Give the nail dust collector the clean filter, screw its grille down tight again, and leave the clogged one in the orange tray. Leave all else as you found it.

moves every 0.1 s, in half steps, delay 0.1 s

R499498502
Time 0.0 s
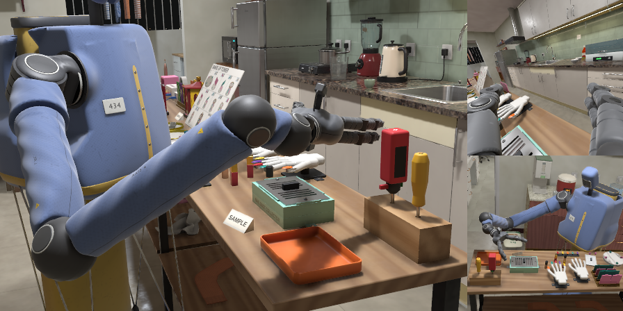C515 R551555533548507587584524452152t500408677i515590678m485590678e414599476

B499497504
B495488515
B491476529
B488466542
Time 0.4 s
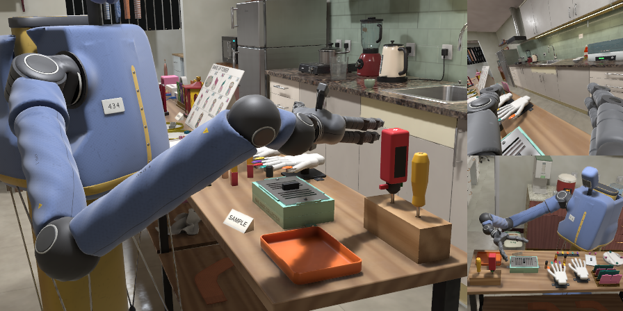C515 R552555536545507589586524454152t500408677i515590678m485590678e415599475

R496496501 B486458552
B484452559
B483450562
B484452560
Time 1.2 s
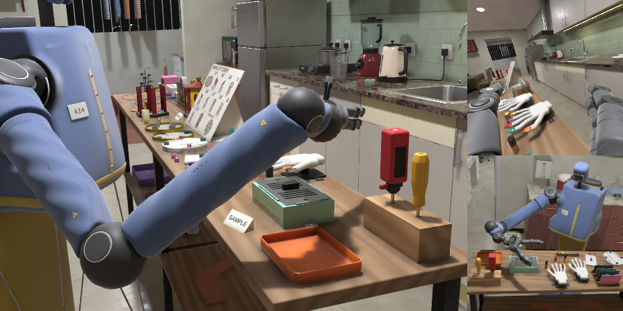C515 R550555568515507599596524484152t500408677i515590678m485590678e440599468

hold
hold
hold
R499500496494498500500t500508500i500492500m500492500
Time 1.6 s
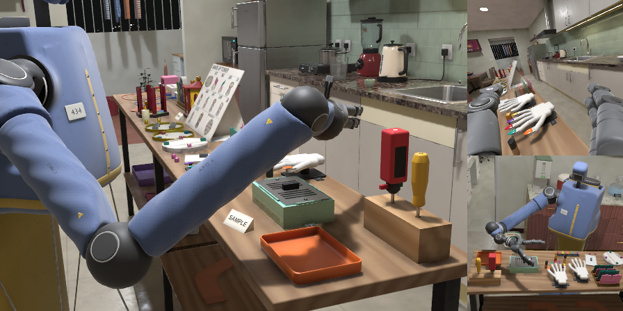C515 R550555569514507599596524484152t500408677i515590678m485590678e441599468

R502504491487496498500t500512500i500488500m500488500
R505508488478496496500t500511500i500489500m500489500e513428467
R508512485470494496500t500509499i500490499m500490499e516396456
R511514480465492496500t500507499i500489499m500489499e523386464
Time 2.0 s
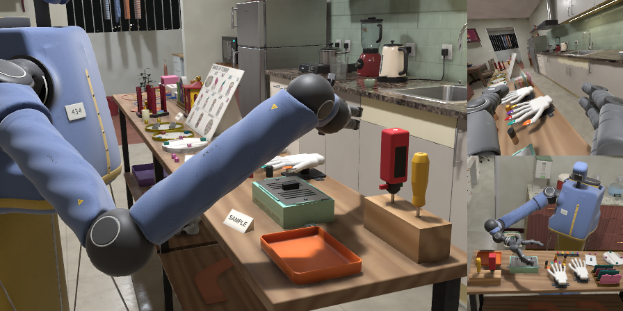C515 R551558567512518598597520485135t500420677i515578679m485578679e443592464

R512516478463492494500t500506500i500489500m500489500
R511516480461492495500t500506500i500488500m500488500
R509514481461492495500t500507500i500488500m500488500e529390491
R509510483463492494500t500508500i500488500m500488500e524378489
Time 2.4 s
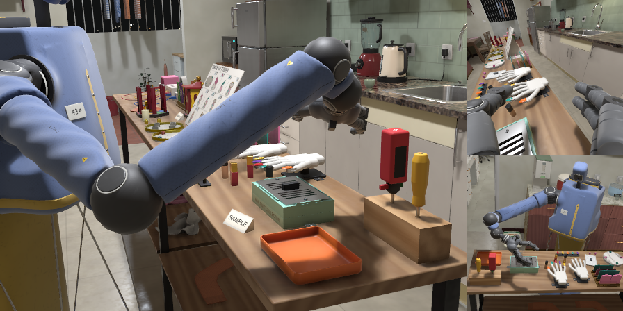C515 R553562562507542590598513486112t500429677i515563678m485563678e448570459

R509508483463492494500t500508500i500488500m500488500e521370492
R509508483461494495500t500509500i500495500m500495500e516368497
R509506483461494495500t500509500i500495500m500495500e516368504
R509502481463492494500t500510500i500497500m500497500e515370514
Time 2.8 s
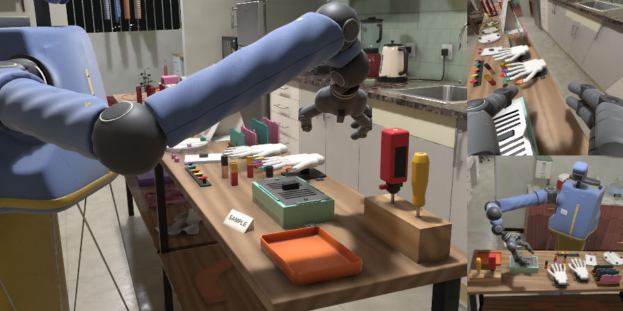C515 R556566556504567575599505490089t500440677i515552678m485552678e453537458

R511500480463492494500t500509500i500497500m500497500e516370525
R511498482461492495500t500502500i500495500m500495500e517366537
R509496483461492495500t500501500i500499500m500499500e515370544
R510494485461492495500t500504500i500497500m500497500e513376550
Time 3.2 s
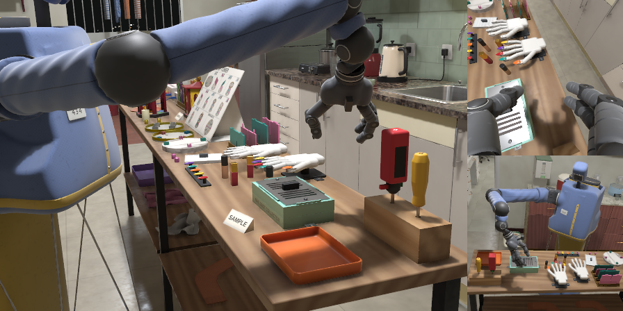C515 R558567551502584555600500496078t500447677i515548678m485548678e455509464

R509494483461492495500t500513499i500492499m500492499e511380557
R509494483460492493500t500502500i500501500m500501500e511384566
R510494485460492493500e508390571
R510496485461492495500e509394579
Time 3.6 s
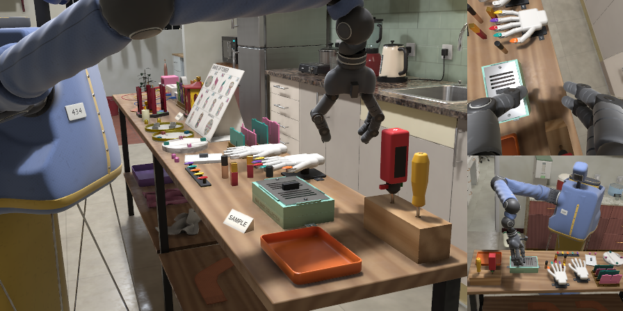C515 R561567546503595530600496503072t500452677i515546678m485546678e457484476

R510498485461492495500e509400587
R510502485461492495500e507408592
R508504483460492493500e508422591
R508504483460492493500e516448583
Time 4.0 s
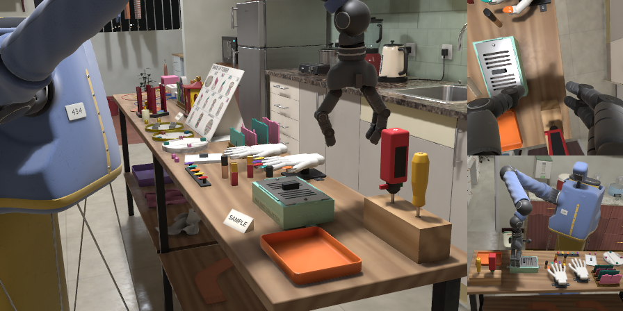C515 R563567541506600503599494511075t500450677i515548678m485548678e457463495

R508508485461492495500e522472575
R510514485463492494500e526484572
R510516485463492494500
R508518485461492495500
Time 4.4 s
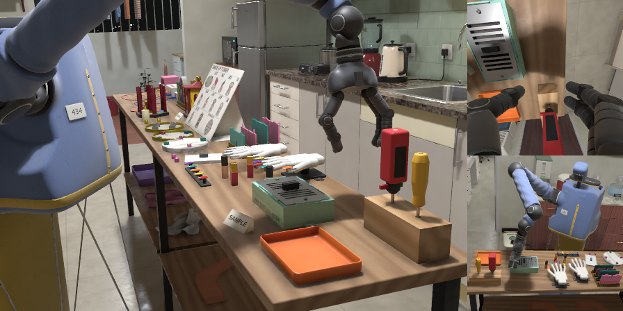C515 R566570535510597477598494518075t500450677i515548678m485548678e461457509

R507522488461490495500
R509524487461490495500
R508526485461492495500
R509526487463492494500
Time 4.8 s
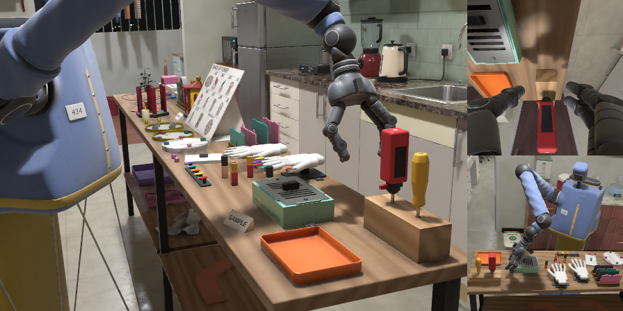C515 R568574530516586451597497526075t500450677i515548678m485548678e466457524

R507526489467492495500e532518566
R504522493474494495500
R503514497480494497500
R499508498489496499500
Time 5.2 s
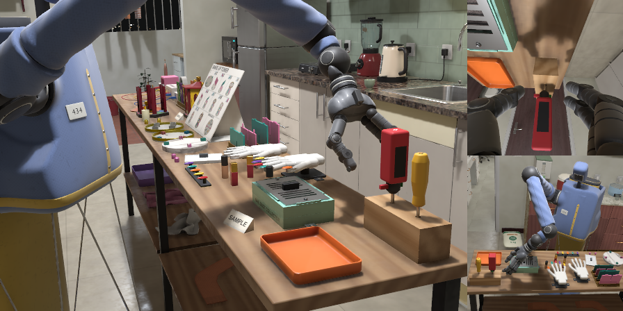C515 R570578527520575438595499530075t500450677i515548678m485548678e470458533

hold
R499498502498500499500
hold
Rt500502500i500498500m500498500
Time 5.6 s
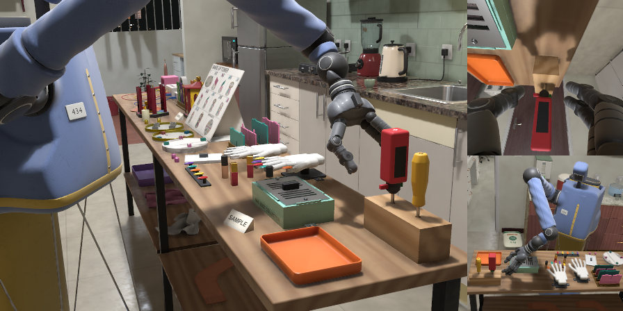C515 R570579527521573435595500531075t500450677i515548678m485548678e471459535

R502500493500502500500t500503500
R505506475500504500500t500501500i500499500m500499500
R511510459500506500500t500501500i500499500m500499500
R516512447500506500500
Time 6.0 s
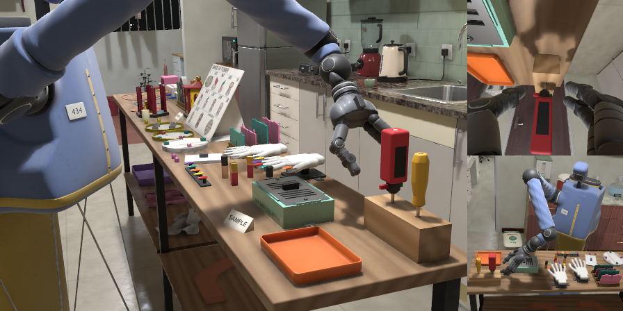C515 R571580522520573435596500529072t500452677i515547678m485547678e472462533

R514512448500504500500e509524481
R510510455500502500500e508520483
R508504464e506516486
R507502469
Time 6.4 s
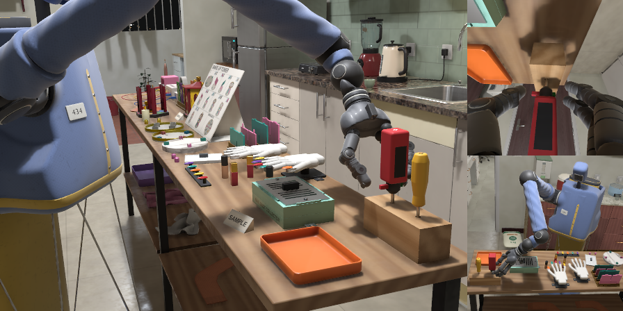C515 R574583512518573434596500526072t500452677i515547678m485547678e473464530

R503502482
R500500494
hold
Rt500502500i500498500m500498500
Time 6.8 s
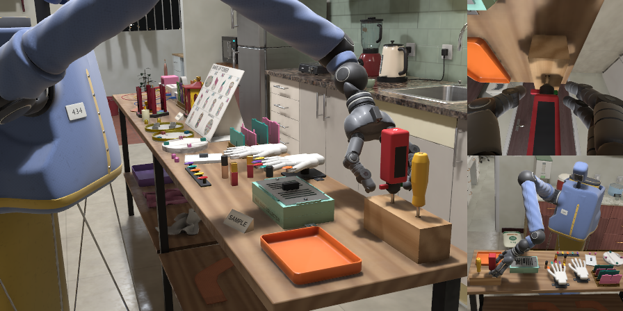C515 R575584508518573434596500527072t500452677i515547678m485547678e473465528

Rt500510500i500490500m500490500
Rt500512500i500488500m500488500
Rt500512500i500488500m500488500
Rt500503499i500497499m500497499
Rt500508498i500495499m500495499
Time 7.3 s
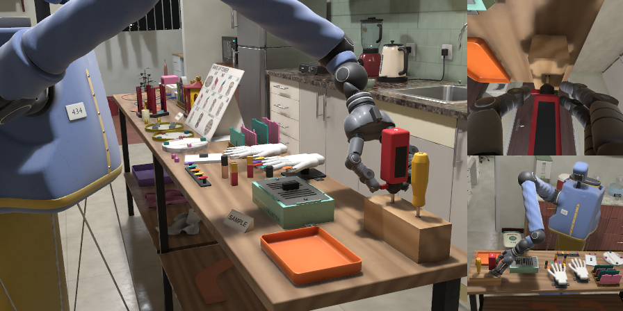C515 R575584508518573434596500527049t500464677i515535678m485536678e473465528

Rt500515495i500491497m500489497
Rt500519495i500488497m500486497
Rt500514496m500486497
Rt500513497i500491499m500485497
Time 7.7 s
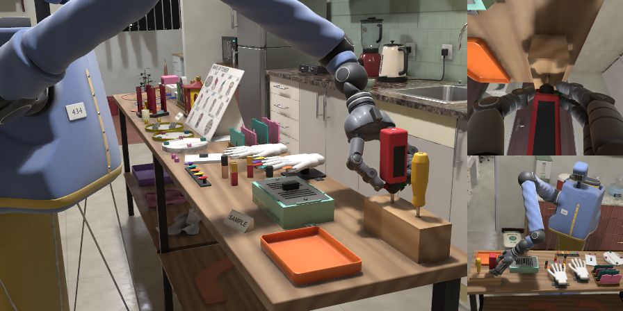C515 R575584508518573434596500527033t500473674i515525675m485533677e473465528

Rt500509498i500496500m500486497
Rt500507499i500499501m500488498
Rt500503500i500502501m500491499
Rt500501500i500504501m500493499
Rt500500501i500505501m500494499
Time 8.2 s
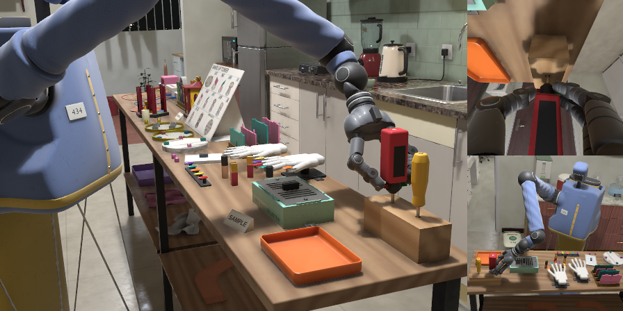C515 R575584508518573434596500527033t500473675i515523676m485533678e473465528

Rt500499500i500502501m500497500
Rt500501500i500498500m500499500
Rt500500499i500498499m500501500
Rt500499499i500500499m500503500
